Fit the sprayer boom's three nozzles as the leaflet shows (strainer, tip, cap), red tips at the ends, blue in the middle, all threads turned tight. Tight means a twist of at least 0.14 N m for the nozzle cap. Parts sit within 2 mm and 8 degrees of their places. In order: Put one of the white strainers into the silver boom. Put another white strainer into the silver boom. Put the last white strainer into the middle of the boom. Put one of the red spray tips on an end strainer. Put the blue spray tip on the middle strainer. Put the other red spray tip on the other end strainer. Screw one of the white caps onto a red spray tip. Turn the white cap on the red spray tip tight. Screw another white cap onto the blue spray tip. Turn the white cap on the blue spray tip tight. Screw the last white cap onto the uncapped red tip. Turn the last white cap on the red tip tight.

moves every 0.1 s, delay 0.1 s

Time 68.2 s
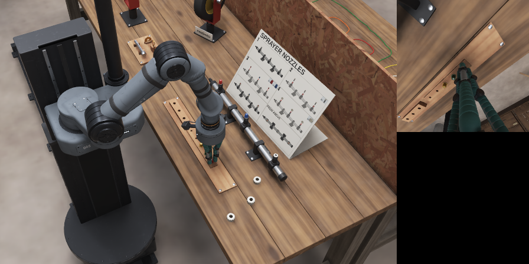C550 R518847510505600500542498409010e486722501

R500491500
R500480500
R502470500
R508465499
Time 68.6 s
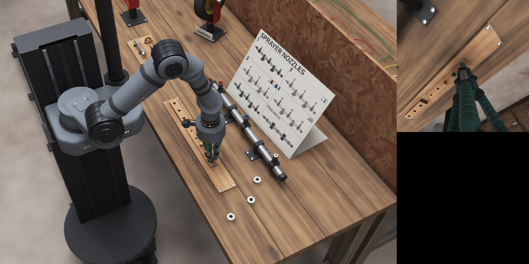C550 R518843510506600500542498409010e484719501

R523466496
R537471494
R546477493
R551482492
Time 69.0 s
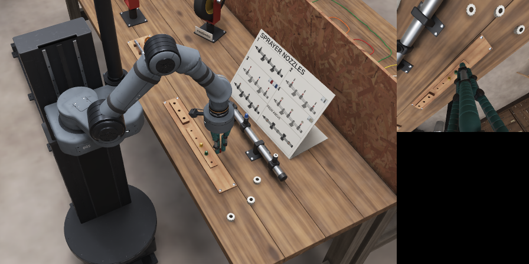C550 R527828508505600500542498409010e481714498

R553484491
R553485491
R552486491
R551487492
